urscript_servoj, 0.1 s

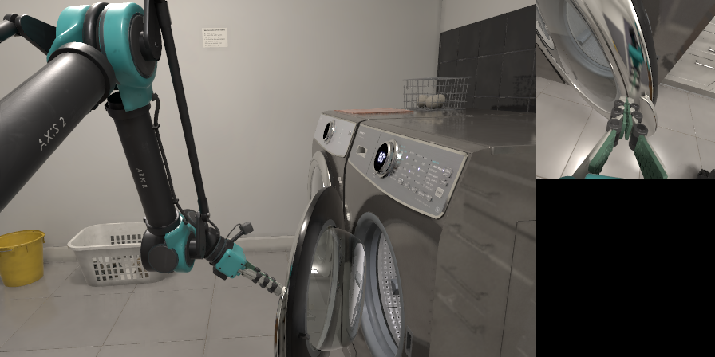R joints -36 63 157 -50 79 81, 889 218 611, 59 -49 -63, -64 -77 0, 0. Camera 265 -331 1073, 72 65 -22, 66 -75 -3
servoj([-0.6296, 1.1075, 2.7439, -0.8676, 1.3791, 1.4150])
rq_move(255)

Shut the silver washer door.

servoj([-0.5591, 1.1220, 2.7829, -0.9165, 1.3441, 1.4016])
rq_move(254)
